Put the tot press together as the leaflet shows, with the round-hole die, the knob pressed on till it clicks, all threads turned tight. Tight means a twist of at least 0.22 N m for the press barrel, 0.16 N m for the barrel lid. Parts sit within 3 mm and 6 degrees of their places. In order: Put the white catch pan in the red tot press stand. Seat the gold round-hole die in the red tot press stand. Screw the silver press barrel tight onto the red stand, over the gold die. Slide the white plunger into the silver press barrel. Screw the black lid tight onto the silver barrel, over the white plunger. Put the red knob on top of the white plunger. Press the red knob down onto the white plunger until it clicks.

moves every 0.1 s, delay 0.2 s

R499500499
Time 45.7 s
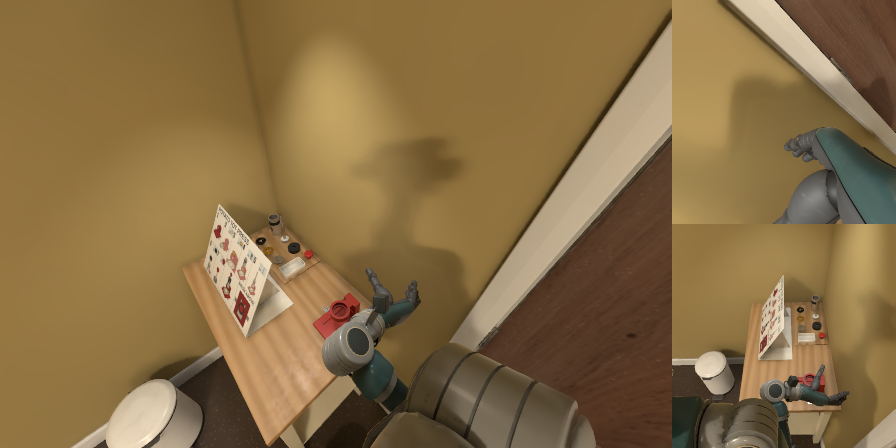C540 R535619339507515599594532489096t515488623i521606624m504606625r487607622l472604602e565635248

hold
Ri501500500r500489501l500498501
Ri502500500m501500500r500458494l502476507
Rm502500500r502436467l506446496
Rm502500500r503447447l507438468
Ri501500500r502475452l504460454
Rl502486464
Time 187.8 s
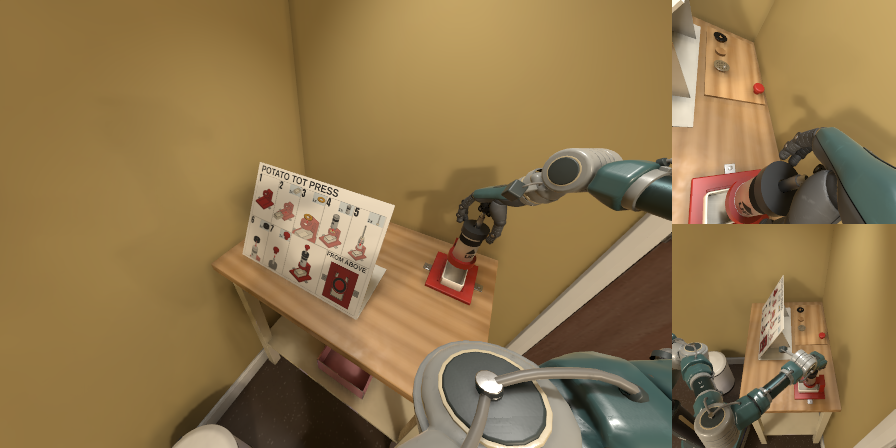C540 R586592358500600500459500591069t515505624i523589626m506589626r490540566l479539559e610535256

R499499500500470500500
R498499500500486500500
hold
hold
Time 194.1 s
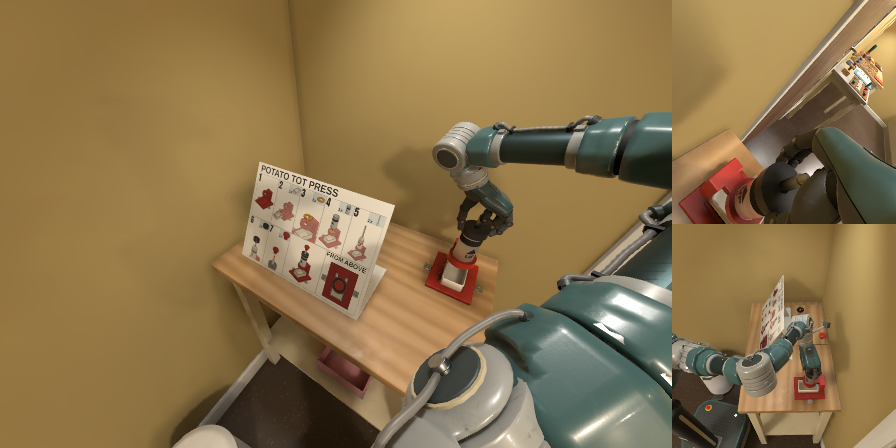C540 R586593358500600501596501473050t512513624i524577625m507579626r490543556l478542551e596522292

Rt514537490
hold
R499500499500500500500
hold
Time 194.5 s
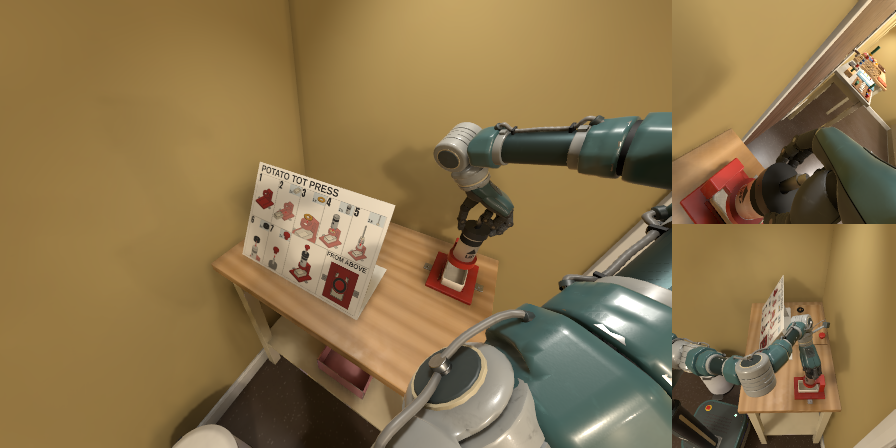C540 R587593358499600502597501475050t513513624i524576625m506579626r490543556l478542551e596521292

hold
hold
R499500500500500500500
hold
hold
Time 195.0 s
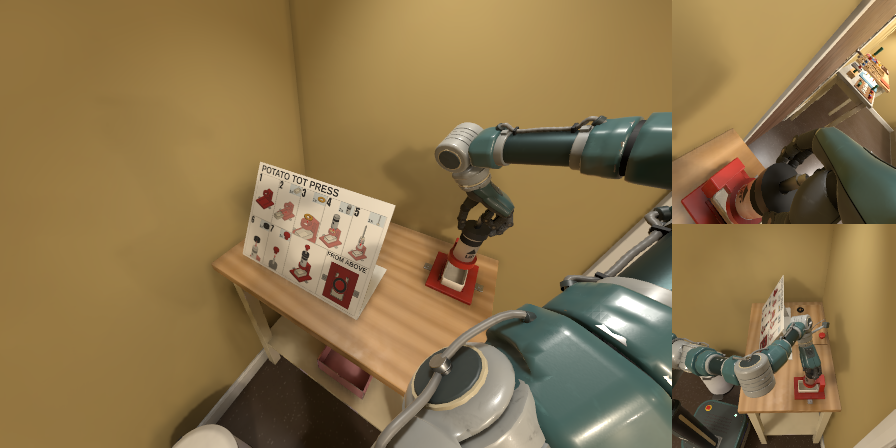C540 R587593359499600502597502477050t514513624i524576625m506579626r490543556l478542551e597521291

hold
R498499499499505499500t510530494i498484497m499481494
R497499498498507498500t504512499i499494499m500492498
Rt500499500i500501500m500501500
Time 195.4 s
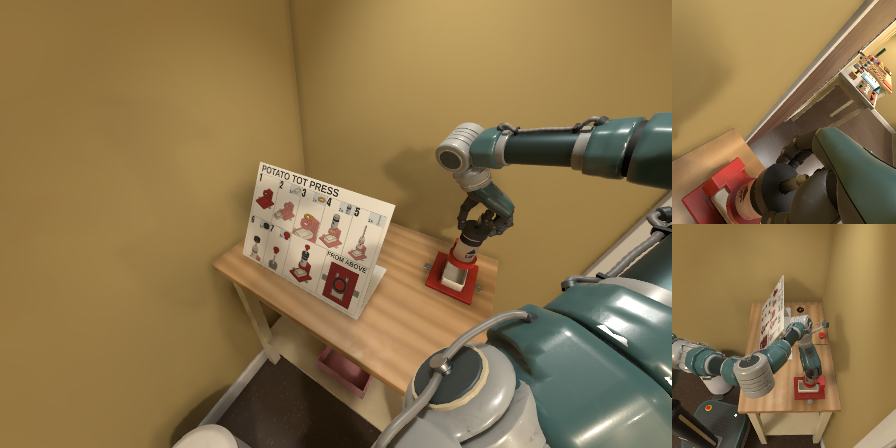C540 R587593359498600502597502478050t515512624i524576625m506578626r490543556l478542551e597521291

Rt501499500
Rt502498500i499501500m499501500
R498499498500502500500t501498500i499501500m499501500
Rt501495500i499504500m500503500r500499501l500500501
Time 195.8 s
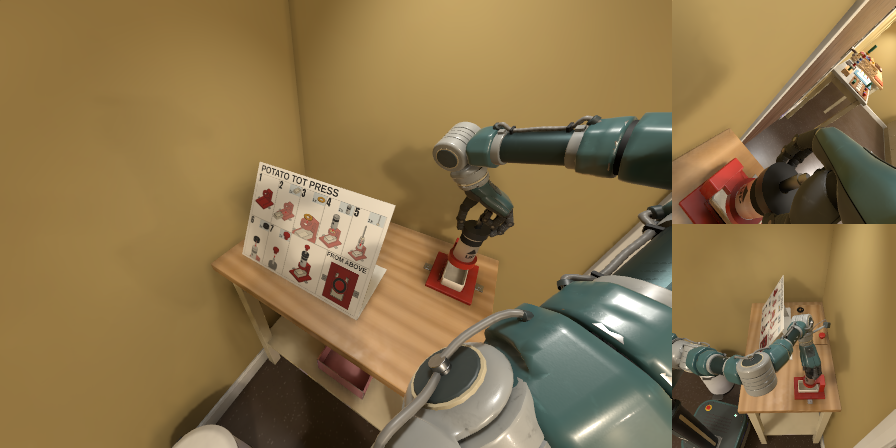C540 R587593358500600501596500473054t513511624i524579625m507581627r490543556l478542551e596522293

Rt500493500i500510500m500509499r500498504l500498504
Ri500512500r500499503l500499503
Rt500497500i500507500m500505499r500498506l501498505
R500497499t500502500i500501500m500500499r500499507l501499506
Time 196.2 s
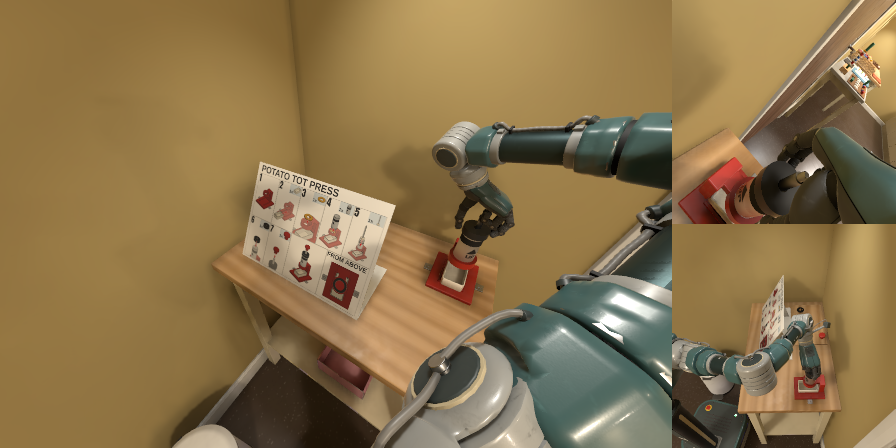C540 R586592358500600501596500471066t515505624i524586626m506587626r490542558l478541553e596522293

R500484499t501512500i500493500m500494499r500499505l501499504e496490497
R500468500500498499500t500503500i500499500m500498500r500500504l500500503e494484493
R499461499502491497500t500503500i500499500m500498500l500500501
R497463500503483494500t500497500i500499500m500499500r500500501
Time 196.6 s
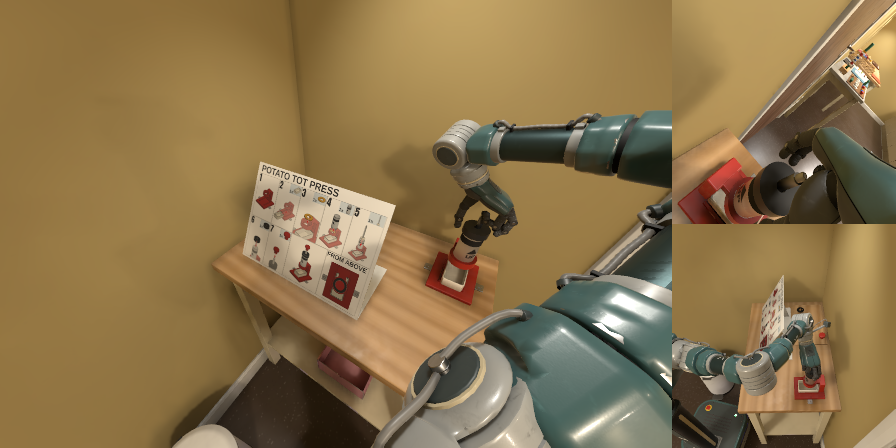C540 R586588358500600501596500472063t515509624i524587626m506587625r490540565l479539559e595518291

R493477502505476492500
R489493504506473490500
R486504506506472490500
R485507507506471490500
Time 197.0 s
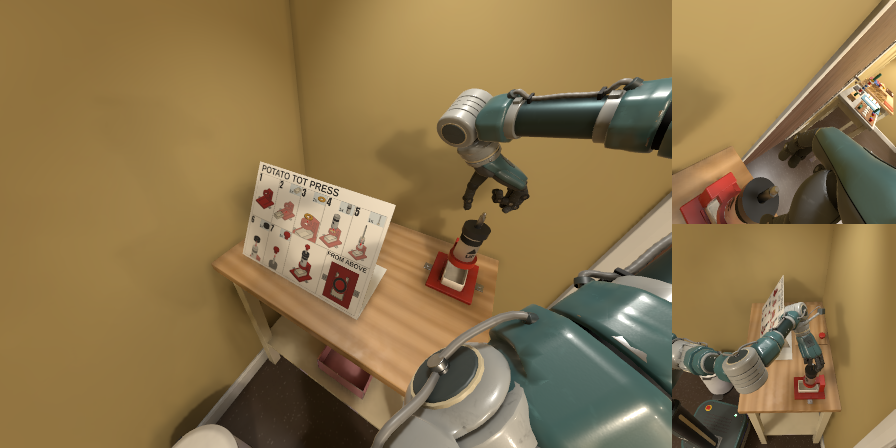C540 R586576359507600506600494493063t515508624i524587626m506586625r490540566l479539560e595513286

R484508508506471490500
R484509507506471490500
R484510507506471490500
R484510508505471490500
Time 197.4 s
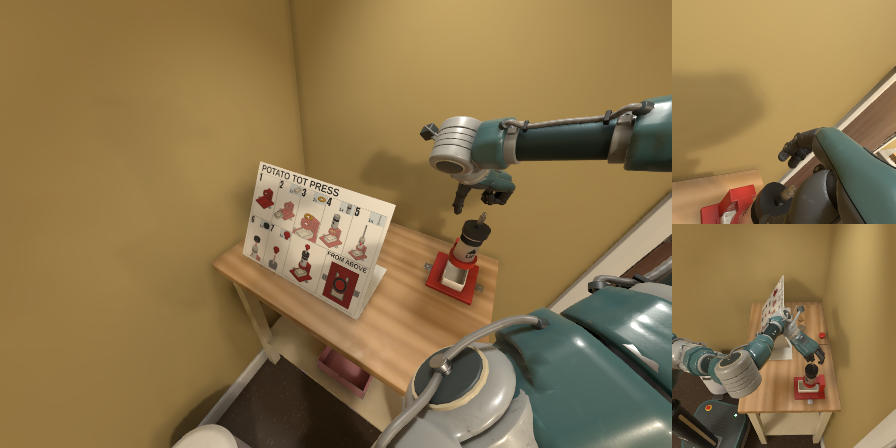C540 R580579364518596522590475537063t515508624i524586626m506586625r490540566l479539560e596512280

R483511510504471490500
R483511511504471490500
R482512513503471491500
R482513514502471490500e503504502
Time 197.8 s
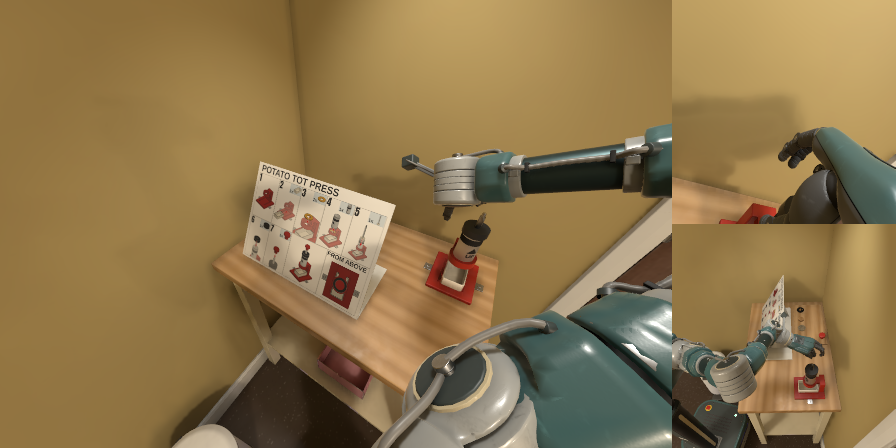C540 R573583369520591536562459567063t515508624i524586626m506586625r490540566l479539560e597513278

R482514516501471490500e502505505
R482514517501471489500e503508507
R482514519500471489500
R481515520499472489500
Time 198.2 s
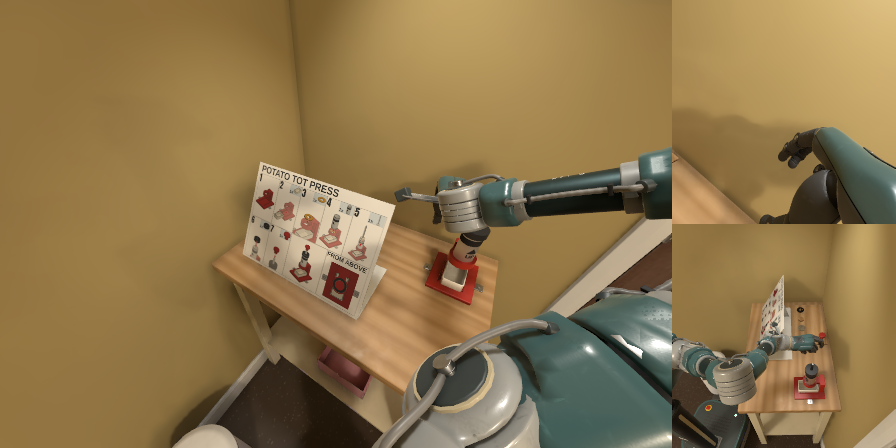C540 R567588375517588545528452583063t515508624i524586626m506586625r490540566l479539560e598514279

R481515522498472488500
R481516524497472488500
R480517526497472488500
R478518529497471489500
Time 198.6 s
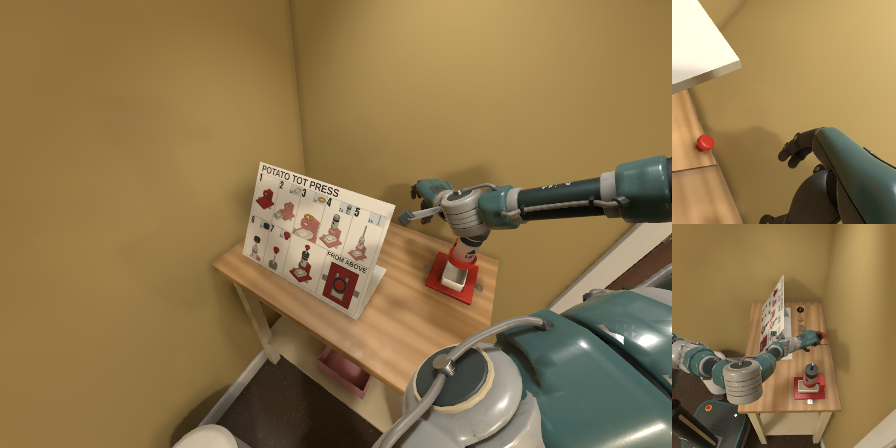C540 R558595385512586550478453586063t515508624i524586626m506586625r490540566l479539560e598519286

R476521533497472490500
R475522537496473491500
R475523539496476493500
R476523540496479496500
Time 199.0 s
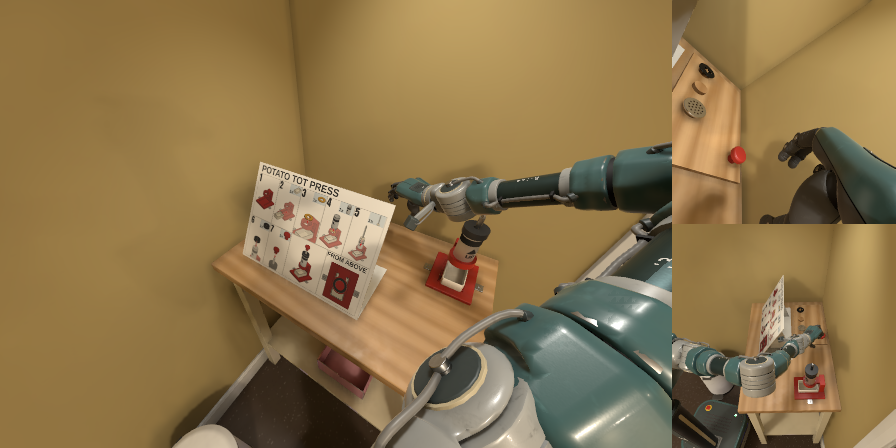C540 R548604398506587549438465570063t515508624i524586626m506586625r490540566l479539560e595528300

R478521536497483498500
R481518531498487498500e486542530
R487514522498490499500e490539521
R492511514498493500500
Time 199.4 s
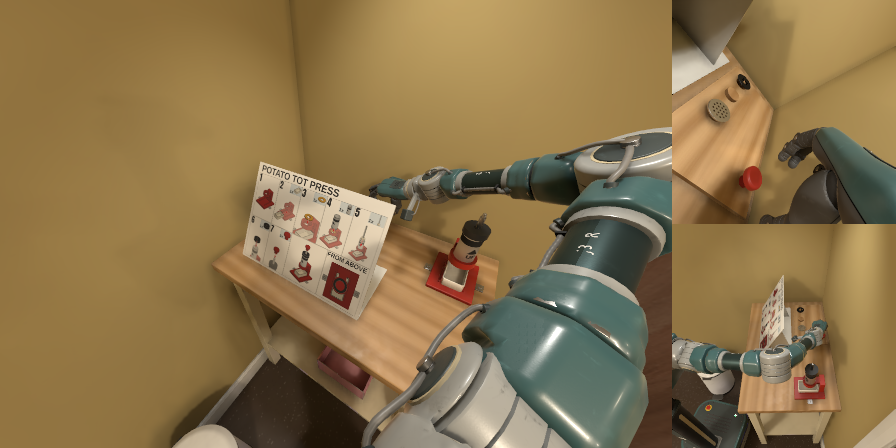C540 R539614414498590544418473551063t515508624i524586626m506586625r490540566l479539560e588542315

R496508508499495500500
R500504503
R501500500501499500500
hold
